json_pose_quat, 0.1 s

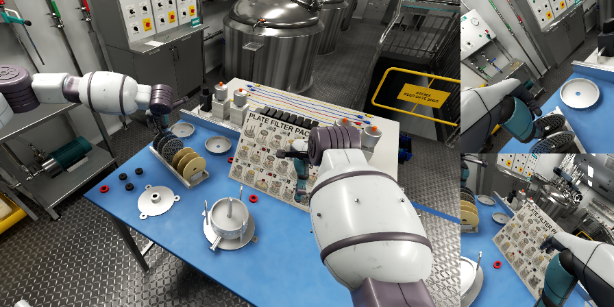R 757 -431 250, 1 -1 -100, 94 35 0, 119, tips 21 -28 143, 30 144 145, 6 145 146. L 828 193 122, 0 0 -100, -31 -95 0, 17, tips 21 -39 154, 30 -77 154, 6 -77 154. Base. Camera 243 -471 773, 65 34 -68, 48 -88 2
{"right": {"position": [0.757, -0.431, 0.250], "rotation": [0.006, 0.568, 0.823, -0.002], "gripper": 0.119, "thumb": [0.021, -0.028, 0.143], "index": [0.030, 0.144, 0.145], "middle": [0.006, 0.145, 0.146]}, "left": {"position": [0.828, 0.193, 0.122], "rotation": [0.001, 0.988, -0.155, 0.000], "gripper": 0.017, "thumb": [0.021, -0.039, 0.154], "index": [0.030, -0.077, 0.154], "middle": [0.006, -0.077, 0.154]}, "base": [0.000, 0.000, 0.000]}

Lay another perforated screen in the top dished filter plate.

{"right": {"thumb": [0.021, -0.028, 0.144], "index": [0.030, 0.145, 0.144], "middle": [0.006, 0.144, 0.146]}, "left": {"gripper": 0.013, "thumb": [0.021, -0.044, 0.153], "index": [0.030, -0.075, 0.154], "middle": [0.006, -0.074, 0.154]}}
